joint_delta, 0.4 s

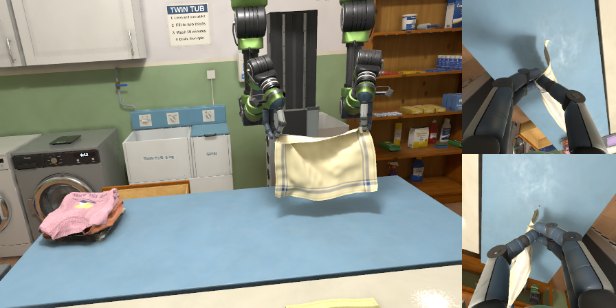R joints 2 -9 144 17 -92 159, 415 -201 1170, 9 -1 -100, -90 -42 -8, 0, tips 0 -9 143, 12 1 146, -12 2 146. L joints -15 -7 141 10 -91 166, 417 115 1170, 9 0 -100, 84 -53 8, 0, tips 0 4 144, 12 -5 146, -12 -8 147. Torso joints 808. Base. Camera 1482 -430 1458, -95 7 -31, 9 99 -6

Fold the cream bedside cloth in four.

R564469507536478464501t500521488i500481489m500481489 L463480499518488499500t500474484i500520489m500523488 B500500500
